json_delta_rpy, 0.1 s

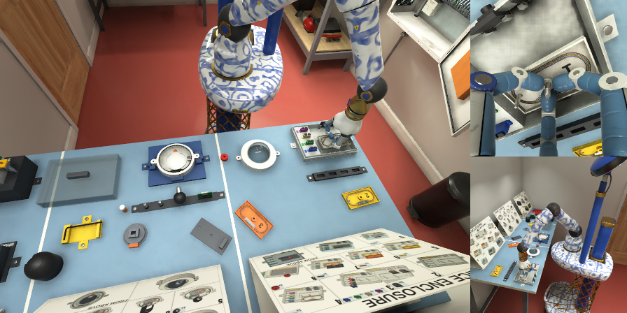R 321 389 874, -5 1 -100, 75 66 -3, 10, tips 0 -14 132, 11 7 132, -10 6 132. Base. Camera 846 -11 1542, -55 4 -84, -1 100 6

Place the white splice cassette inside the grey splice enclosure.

{"arm": {"position": {"x": -0.3, "y": 0.2, "z": -2.8}, "grip": 0.00}}
